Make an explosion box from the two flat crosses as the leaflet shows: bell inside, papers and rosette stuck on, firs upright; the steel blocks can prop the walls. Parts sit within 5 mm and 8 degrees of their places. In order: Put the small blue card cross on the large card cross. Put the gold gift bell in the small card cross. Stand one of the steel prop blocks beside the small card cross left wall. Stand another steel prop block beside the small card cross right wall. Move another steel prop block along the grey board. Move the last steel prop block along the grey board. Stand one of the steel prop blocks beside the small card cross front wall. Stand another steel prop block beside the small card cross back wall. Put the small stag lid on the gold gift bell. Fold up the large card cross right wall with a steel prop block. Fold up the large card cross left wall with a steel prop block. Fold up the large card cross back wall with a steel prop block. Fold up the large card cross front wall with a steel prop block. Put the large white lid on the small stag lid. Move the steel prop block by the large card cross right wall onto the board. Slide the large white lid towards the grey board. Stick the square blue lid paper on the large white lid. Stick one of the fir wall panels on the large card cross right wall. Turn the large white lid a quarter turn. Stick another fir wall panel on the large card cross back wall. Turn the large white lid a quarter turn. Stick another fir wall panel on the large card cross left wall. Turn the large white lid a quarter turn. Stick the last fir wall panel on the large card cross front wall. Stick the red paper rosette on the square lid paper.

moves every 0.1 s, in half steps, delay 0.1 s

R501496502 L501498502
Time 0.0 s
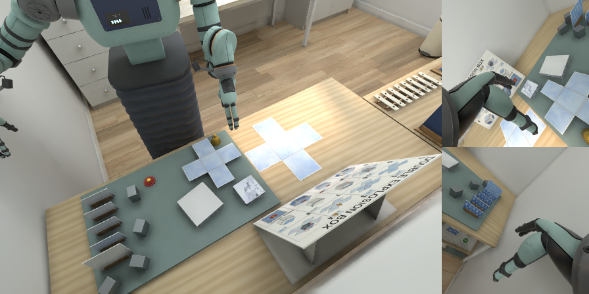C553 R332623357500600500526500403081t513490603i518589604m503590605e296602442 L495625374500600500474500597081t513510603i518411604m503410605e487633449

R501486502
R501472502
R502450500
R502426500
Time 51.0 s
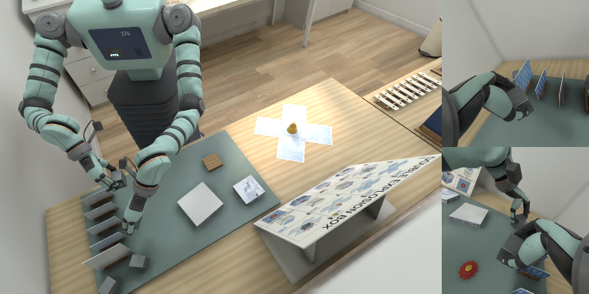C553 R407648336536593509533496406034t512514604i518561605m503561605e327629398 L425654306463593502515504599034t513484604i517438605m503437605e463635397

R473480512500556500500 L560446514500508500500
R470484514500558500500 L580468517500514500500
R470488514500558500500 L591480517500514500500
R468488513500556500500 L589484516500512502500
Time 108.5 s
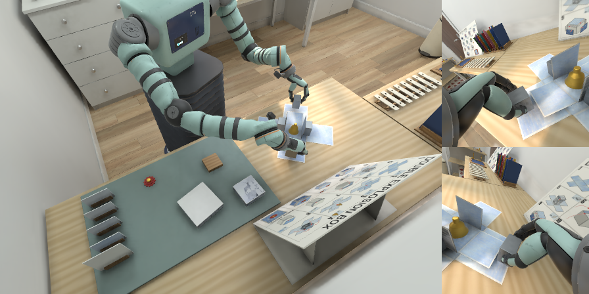C553 R552671371512592537595500469034t513515604i517562605m503562605e454629384 L569672437496594465402503518024t512479604i517443605m503442605e525662521

R498518501 L496516499
R499514506 L497512497
R500504510 L495504495
R501504515 L496498491
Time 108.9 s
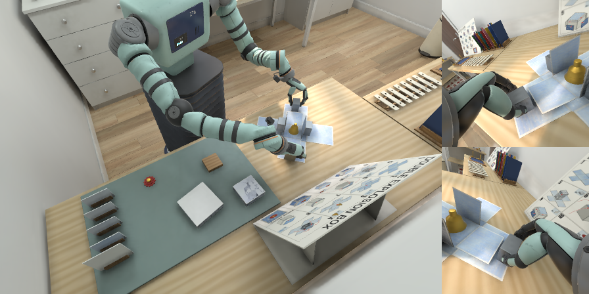C553 R552675371513592537595499469034t514515605i517562605m503562605e455630386 L569676436496594465402503518024t511479604i517443605m503442605e524663523

R502504517 L496496489
R502504519 L496496489
R500502516 L497492493
R499498512498500501500 L499486496502500500500t505473490
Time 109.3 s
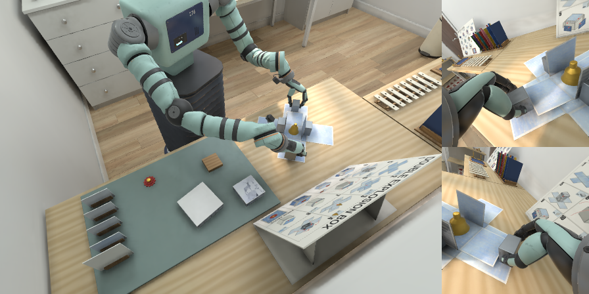C553 R553675373513592537595499469034t514515605i517562605m503562604e455631386 L568676434496594465402503518024t511479604i517443605m503442605e524662520

R499488512495500503500 L499478496506500499500
R499478514493500504500 L497470495509500498500
R501468515 L496466493
R501464515498498500500 L494466490e511490480
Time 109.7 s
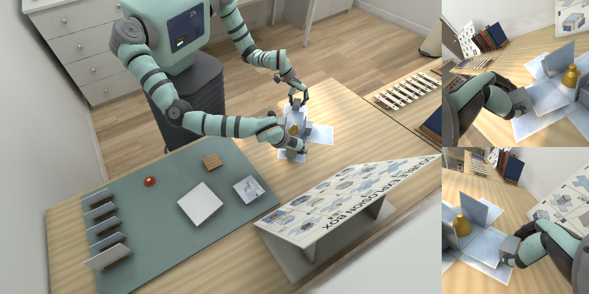C553 R553673375511594533595500469034t512515604i517562605m503562605e454630385 L569672433497595469402502519024t510479604i517443605m503442605e524662517

R501468515502496499500 L494470490496504501500
R501474515507494497500 L496476493494506501500t507473490
R500484510 L497484495
R499490506
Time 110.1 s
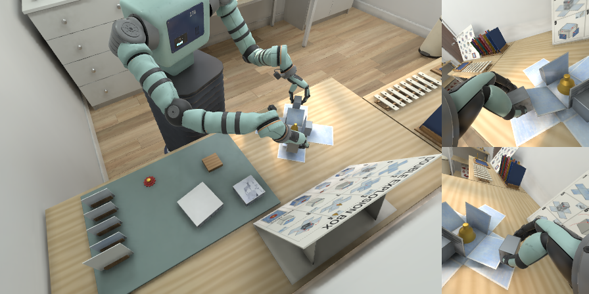C553 R554668377511593535596500472034t512516604i517562605m503563605e455629385 L568668431495594467402503521024t511479604i517443605m503442605e526661514

R497492503502500499500
L498496501498500500500
hold
hold
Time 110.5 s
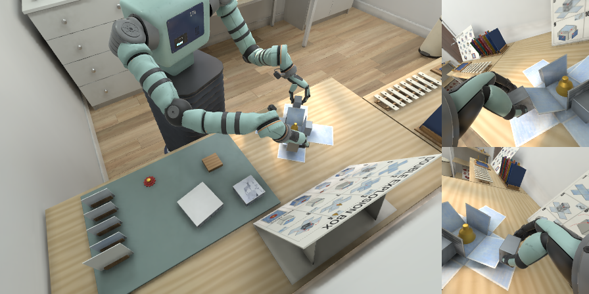C553 R554667377511593536596500472034t512516604i517562605m503563605e455629385 L568667430495594467402503521024t512479604i517443605m503442605e526661514

R497494503
R497494503
hold
R497492503504498499500 L498492501496502501500
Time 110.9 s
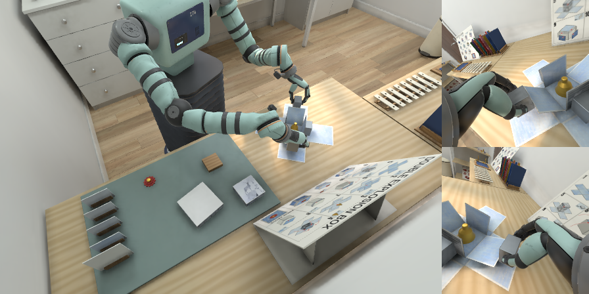C553 R554667377511593536596500472034t512516604i517562605m503563605e455629385 L568667430495594466402503521024t513479604i517443605m503442605e526661514

R499484506515496495500 L498486500487504503500
R501478513522492493500 L497482495478506505500
R502476517525490491500 L496480489472510506500
R506478528518490492500 L494482482479510503500
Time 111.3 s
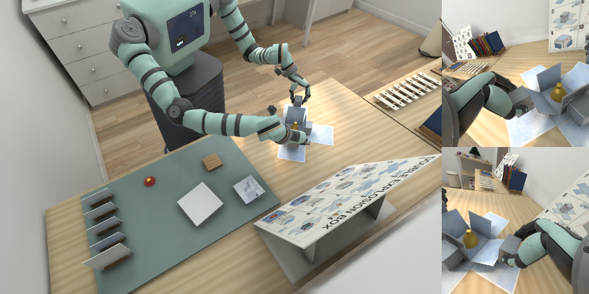C553 R554665379512587547597499476034t513515604i517562605m503562605e456629385 L568665429491589456403502525024t513479604i517443605m503442605e526661517

R507482541505494497500 L493486476494506501500
R507494543496498501500e507498506 L492498473504504499500
R504518534491500502500e508502510 L492520482509502496500
R502534525491500502500e510510517 L493534488511500496500
